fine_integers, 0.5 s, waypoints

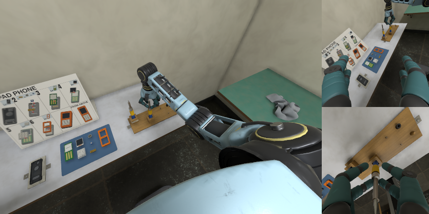R 539 -194 145, 0 1 -100, -64 -77 -1, 27, tips 19 -22 131, 19 22 131, -19 14 124, -19 -11 121. L 319 367 367, 56 -62 -55, -82 -50 -28, 112, tips 19 66 131, 19 -66 131, -19 -66 131, -19 66 131. Base. Head -28 52. Camera 115 -33 703, 54 -29 -79, -48 -88 0
53936,-19447,14450,-29414,10677,65,2716,1857,-2184,13145,1857,2153,13105,-1857,1418,12359,-1857,-1060,12129,31876,36737,36676,21458,-14244,13465,11170,1856,6612,13103,1857,-6616,13100,-1857,-6616,13100,-1857,6615,13100,0,0,0,-4962,9123

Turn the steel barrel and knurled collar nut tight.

54136,-19648,13670,-29470,10757,-61,2763,1857,-2186,13142,1857,2205,13099,-1857,3023,12576,-1857,-2811,12463,32170,36637,36636,21467,-14256,13448,11170,1856,6612,13103,1857,-6616,13100,-1857,-6616,13100,-1857,6616,13100,9,4,3,-4961,9123
